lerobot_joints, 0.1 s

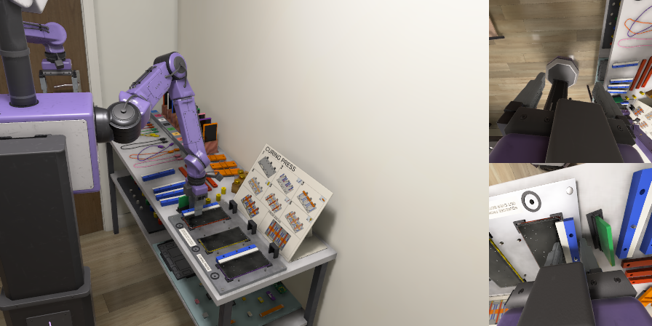R joints 121 32 -45 127 116 -30 106, 166 -494 21, 0 0 -100, 97 23 0, 36. L joints 142 -13 38 68 12 -90 67, 515 -45 374, 0 0 -100, 0 -100 0, 94. Torso joints 830. Base. Camera -1060 -197 923, 82 -32 -48, -32 -94 9
{"right_j1.pos": 120.7, "right_j2.pos": 32.0, "right_j3.pos": -44.6, "right_j4.pos": 126.8, "right_j5.pos": 115.7, "right_j6.pos": -29.7, "right_j7.pos": 105.9, "right_grip.pos": 39, "left_j1.pos": 142.1, "left_j2.pos": -12.6, "left_j3.pos": 37.5, "left_j4.pos": 67.5, "left_j5.pos": 12.3, "left_j6.pos": -89.8, "left_j7.pos": 67.3, "left_grip.pos": 100, "t1.pos": 830.0, "forward.pos": 0.0, "left.pos": 0.0, "turn_left.pos": 0.0}

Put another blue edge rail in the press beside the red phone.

{"right_j1.pos": 126.0, "right_j2.pos": 27.1, "right_j3.pos": -49.1, "right_j4.pos": 131.0, "right_j5.pos": 109.5, "right_j6.pos": -30.6, "right_j7.pos": 111.7, "right_grip.pos": 39, "left_j1.pos": 142.3, "left_j2.pos": -12.4, "left_j3.pos": 37.5, "left_j4.pos": 67.8, "left_j5.pos": 12.2, "left_j6.pos": -89.6, "left_j7.pos": 67.2, "left_grip.pos": 100, "t1.pos": 829.9, "forward.pos": 0.1, "left.pos": 0.0, "turn_left.pos": 0.0}
